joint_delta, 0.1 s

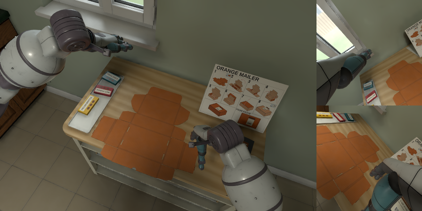R joints 65 51 -35 120 61 -94 25, 621 -237 1003, -24 -10 -97, 89 38 -25, 119, tips 22 -13 152, 30 130 153, 6 130 155. L joints 94 41 -43 113 55 -107 50, 713 177 1240, 0 0 -100, -100 0 0, 33, tips 73 -127 92, 37 -171 127, 6 -189 126. Torso joints 483. Base. Camera 224 -156 1823, 55 15 -82, 34 -94 6

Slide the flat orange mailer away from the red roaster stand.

R500500500500500500500478t570565487i505533481m500527494 L500500500500500500500501t499500500i501496495m500500499 B500500500
